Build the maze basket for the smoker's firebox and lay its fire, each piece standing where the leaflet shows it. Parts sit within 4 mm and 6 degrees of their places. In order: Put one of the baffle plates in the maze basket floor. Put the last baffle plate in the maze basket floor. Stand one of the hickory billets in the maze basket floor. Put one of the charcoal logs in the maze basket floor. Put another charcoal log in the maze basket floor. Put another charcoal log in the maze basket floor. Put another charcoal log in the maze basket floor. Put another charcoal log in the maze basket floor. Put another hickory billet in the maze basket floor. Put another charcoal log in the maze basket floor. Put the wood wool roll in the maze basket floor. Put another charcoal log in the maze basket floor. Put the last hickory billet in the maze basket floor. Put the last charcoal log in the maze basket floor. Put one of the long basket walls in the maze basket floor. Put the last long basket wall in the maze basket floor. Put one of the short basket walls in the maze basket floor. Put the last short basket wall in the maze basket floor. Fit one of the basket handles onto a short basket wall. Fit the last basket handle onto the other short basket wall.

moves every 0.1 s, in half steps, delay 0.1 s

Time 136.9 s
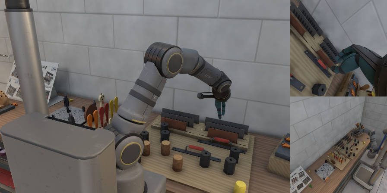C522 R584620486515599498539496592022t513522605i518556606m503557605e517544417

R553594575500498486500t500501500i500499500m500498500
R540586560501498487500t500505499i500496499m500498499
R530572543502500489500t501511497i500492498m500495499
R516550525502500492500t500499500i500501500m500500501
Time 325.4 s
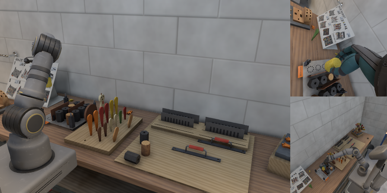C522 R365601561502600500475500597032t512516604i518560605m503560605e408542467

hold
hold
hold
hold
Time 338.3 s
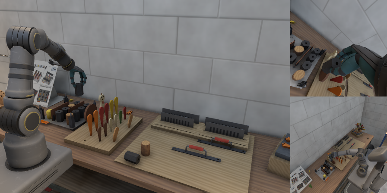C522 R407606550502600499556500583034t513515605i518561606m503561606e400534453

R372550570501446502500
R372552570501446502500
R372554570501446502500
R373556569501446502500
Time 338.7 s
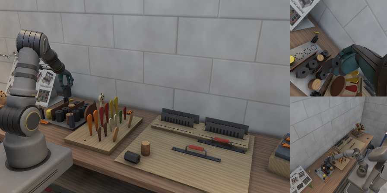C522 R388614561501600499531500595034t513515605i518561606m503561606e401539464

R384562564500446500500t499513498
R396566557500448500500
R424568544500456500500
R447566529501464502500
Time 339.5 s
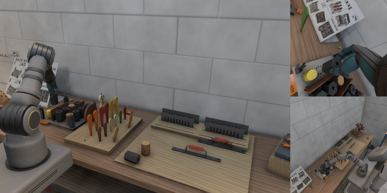C522 R367630572501600500494501600034t511515605i518561606m503561606e399552479

hold
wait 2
R504498500
hold
hold
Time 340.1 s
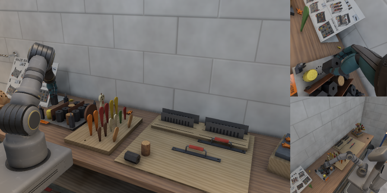C522 R367630572501600500494500600034t512515605i518561606m504561606e400552479

hold
R507508503499498503500
R510520505499496506500
R510540505
R508556505
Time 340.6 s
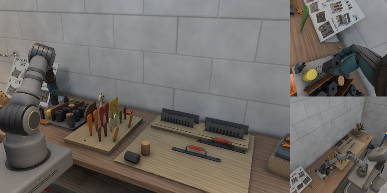C522 R368631572500600499493501600034t512515605i518561606m504561606e401554480

R506566501
R502568499e494526520
R502562499
R502552499
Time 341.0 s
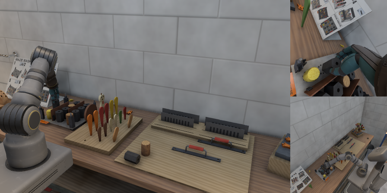C522 R368641573499600499493501600034t512515605i518561606m504561606e400558483

R502538499
R502528499t501510499i499494499m500496499
Rt500503500i500498500m500499500
Rt500499500i500501500m500501500
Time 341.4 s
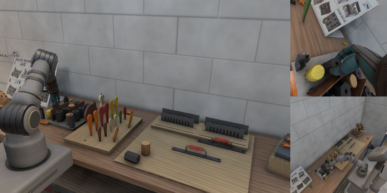C522 R368647573499600499493501600034t512514605i518561606m504561606e399559485

Rt500499500i500501500
Rt500499500i500502500m500502500
Rt500498500i500503500m500503500
Rt500496500i500504500m500504500
hold
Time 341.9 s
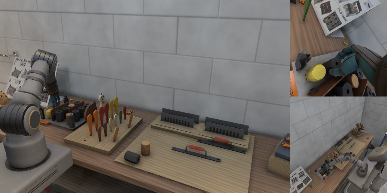C522 R368648573499600499493501600040t512512605i518564606m504564606e399560485

Rt500500499i500503500m500503500
Rt500502500
hold
Rm500500499
Rt500501500
hold
Ri500499499
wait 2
R502476499
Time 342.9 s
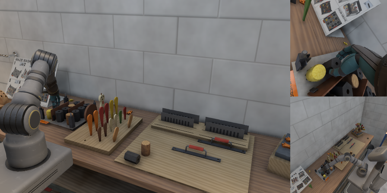C522 R368648573499600499493501600042t512512605i518566605m504567605e399560485

R502450499500502500500t500497500i500504501m500503501
R502414499500510500500t500495500i500506501m500505501
R505388497500520500500i500505500m500505500
R520374490500530500500
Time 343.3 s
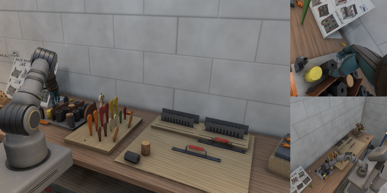C522 R368638573499600499496501600050t512508605i518571606m504571606e399556482

R544374479500538500500
R579402464500542500500
R610436449500544500500
R632468439499546498500e522448434
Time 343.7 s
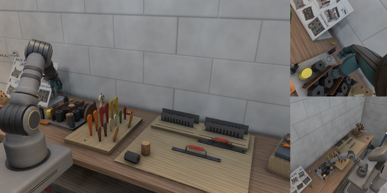C522 R377622569499600500517500599053t512507605i518572605m504572605e400546473

R643488435499546498500
R647496432499546498500
R649500433498546501500
R648500431498546501500
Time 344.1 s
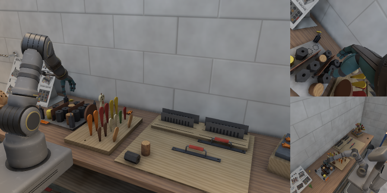C522 R396621560499600500537500593053t512507605i518572605m504572605e402541466

R648500431498546501500
R647500432499546498500
R647500432499546498500
R648500434499546498500
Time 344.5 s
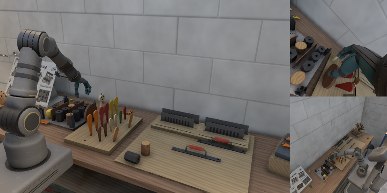C522 R421621549499600500560501580053t512507605i518572605m504572605e404536457

R648498431499546498500
R648498431500546500500
R648498431500546500500
R647500432500546500500
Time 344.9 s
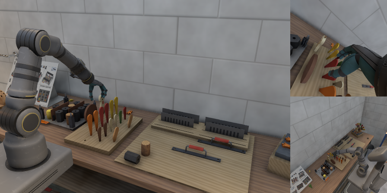C522 R443621538499600501578501563053t512507605i518572605m504572605e407535454

R648500434499546498500
R648500434499546498500
R647500432499546498500
R647500430499546498500
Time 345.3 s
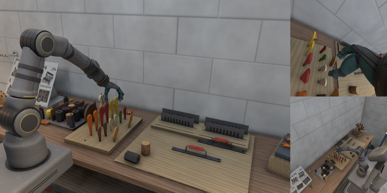C522 R465621528499600500591501542053t512507605i518572605m504572605e411536454

R643500427500546500500e546516506
R641500420500546500500e546516501
R633500411500546500500e546516497
R619500396499546498500
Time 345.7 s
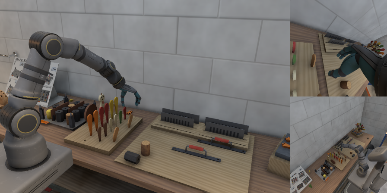C522 R486621517499600500598501520053t512507605i518572605m504572605e418538454

R602498381499546498500
R576500366499544498500
R551502353499544498500
R529516349500546500500
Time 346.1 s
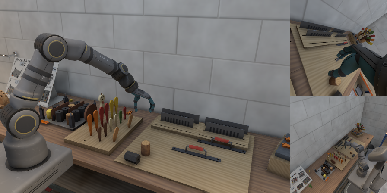C522 R500621498500600500600500496053t512507605i518572605m504572605e420538451

R515536355500546500500
R508566386500546500500
R504592424498544501500
R501600461497542499500
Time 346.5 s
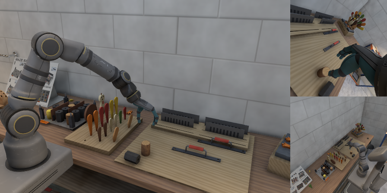C522 R502627480500600501597501475053t512507605i518572605m504572605e419537448

R501590483497538499500
R501562494499526498500
hold
R500514500
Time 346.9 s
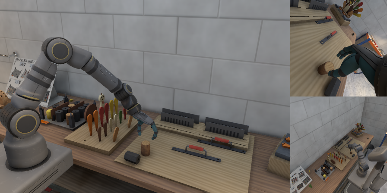C522 R502640476500600500590500457053t512507605i518572605m504572605e424542456

hold
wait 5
R498500501
hold
hold
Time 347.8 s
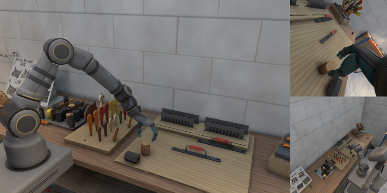C522 R502641476500600500590500457053t512507605i518572605m504572605e424543457

hold
hold
R500512500
R500526500
R500538500
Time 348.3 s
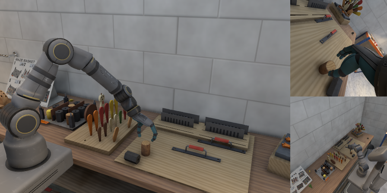C522 R502641476500600500590500457053t512507605i518572605m504572605e424543457

R500544500t500502500i500497500m500497500
R500540500t500504500i500495500m500495500
R500532500i500495500
Rt500504500i500495500m500495500
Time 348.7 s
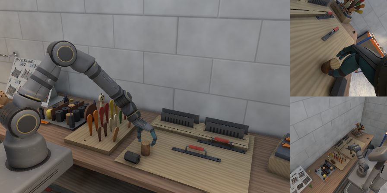C522 R501648476500600500590500457047t512509605i518568605m504569605e426546460

R500510500t500504500i500495500m500495500
Rt500504500i500495500m500495500
Rt500504500i500495500m500495500
Rt500504500i500495500m500495500
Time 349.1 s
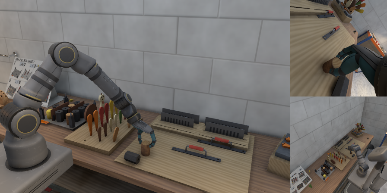C522 R501649476500600500590500457038t513513605i518563605m504563605e427547461

Rt500499500i500501500m500498500
R500496500t500505499i500498500
R500478500t501510498i500495499m500498499
R500452500t501514498i500492499m500497499e491476470
R500416500500496500500m500496499
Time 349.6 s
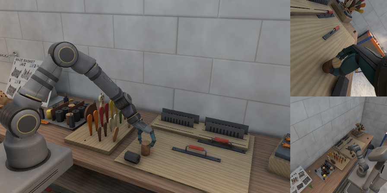C522 R501648476500600500590500457035t513515604i518562605m504562605e426546460

R497388502498490501500t501513498i499491498m500494499
R483372514498478501500
R463368531498466501500
R438382551500454500500
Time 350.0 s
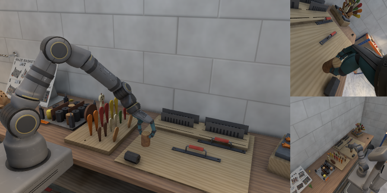C522 R500632477500600500593500462034t513515605i518561605m504562606e420538451

R415400571500448500500
R397422584500444500500
R390436592500444500500
R385444595498444501500
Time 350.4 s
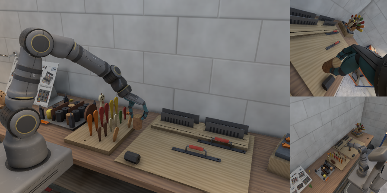C522 R488617488501600500599499488034t513515605i518561605m504561606e408532442

R385448595498444501500
R383450596498444501500
R383452596500444500500
R383454599501444502500
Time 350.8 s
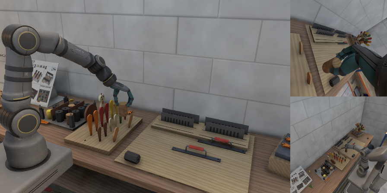C522 R471609502501600499599499517034t513515605i518561605m504561606e401530438

R383458599501446502500
R381464600501444502500
R381470600500444500500t500513497m500495498
R379480601500444500500
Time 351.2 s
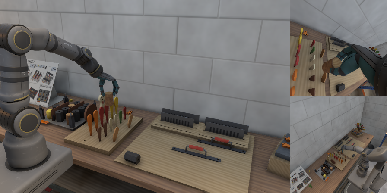C522 R455603515501600500591499541034t513515605i518561605m504561606e398530436

R379488601500444500500
R379498601500444500500
R378504602501444502500
R379514601501444502500
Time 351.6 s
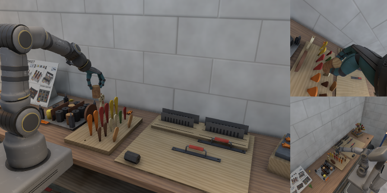C522 R434601532501600499573499569034t512515604i518561605m503561605e398530441

R378522599501444502500
R380532598500444500500
R382538597500444500500
R383544596500444500500
